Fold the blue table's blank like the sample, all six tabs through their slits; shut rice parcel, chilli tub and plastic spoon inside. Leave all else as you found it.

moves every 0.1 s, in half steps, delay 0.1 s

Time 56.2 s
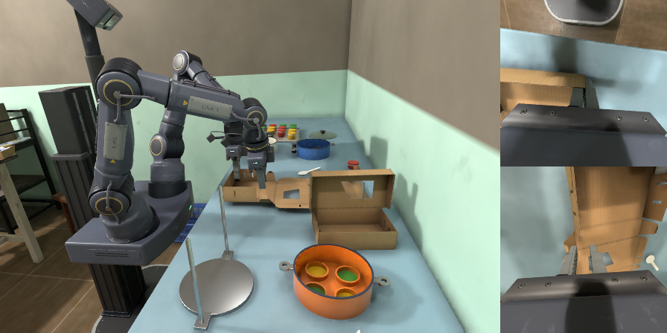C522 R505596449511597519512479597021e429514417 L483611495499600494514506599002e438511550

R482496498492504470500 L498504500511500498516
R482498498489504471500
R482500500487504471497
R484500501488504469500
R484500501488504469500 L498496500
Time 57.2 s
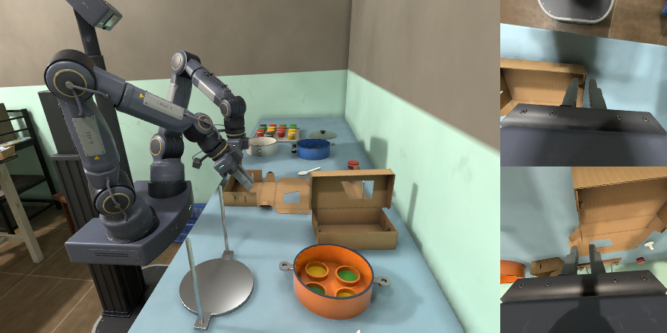C522 R496596449561579499511493599018e404508415 L486601494501600500514500599018e438510548

R484502501489504471497 L599484475
R486500499491504472497 L608498473
R487500502491504474497 L610500471
R489498502492502480497 L608500471
R491498502495502485500 L603504474
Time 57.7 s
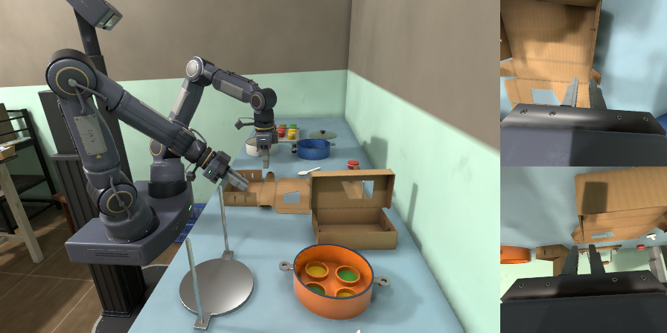C522 R492597449578562491513499599015e403507417 L512598487500600500514500599018e453517538

R494498501498502491500 L584522478500498498500
R498498502 L558542485
L530552492
L509546498
L498528502
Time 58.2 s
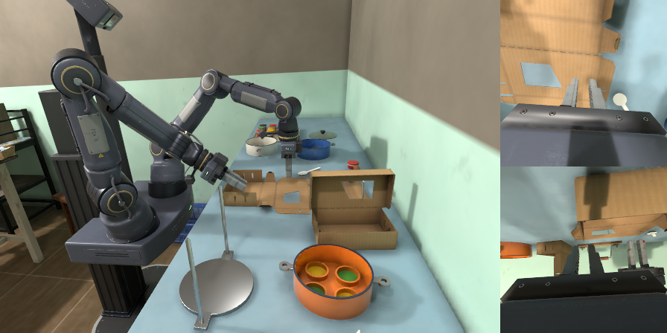C522 R492597449581557489514500599015e404507419 L529606483500600500513500599018e467528528

hold
hold
hold
hold
R498510500 L500504500
R500522502 L500512500
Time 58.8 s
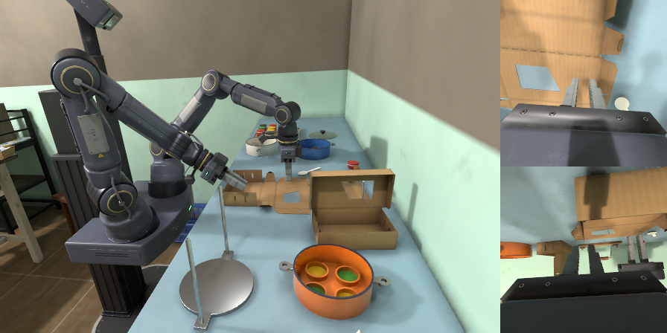C522 R492597449581557489514500599015e404507419 L529609483500600500513500599018e468529528

R500536502 L502522500
R500542502 L500526500500502502500
R500538500 L500524500
R498528500500500500485 L500516500
R498514502 L498506500
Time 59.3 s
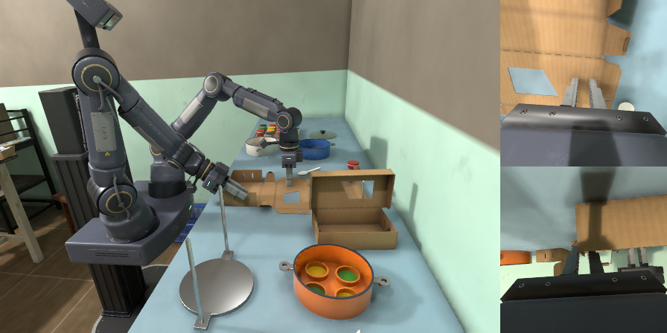C522 R492606449581557489514500599015e413507425 L529614483499600500514500599018e470531528

L498506500
R500498500
hold
hold
hold
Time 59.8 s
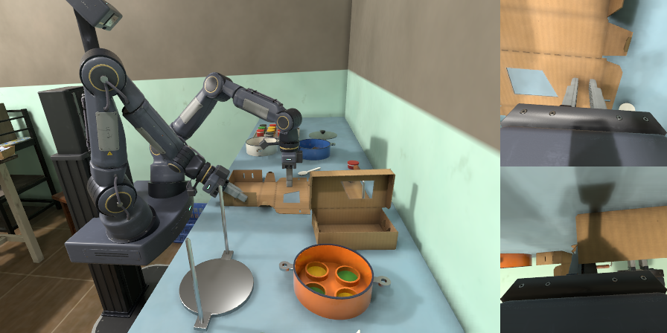C522 R492608450581558489513500599001e416507426 L529615483500600500514500599018e470531527

R503496496500500510500
R505494495502502523500
R507492495504502531500
R509492496505502534500 L498506502500500500500
R511492496505502536500
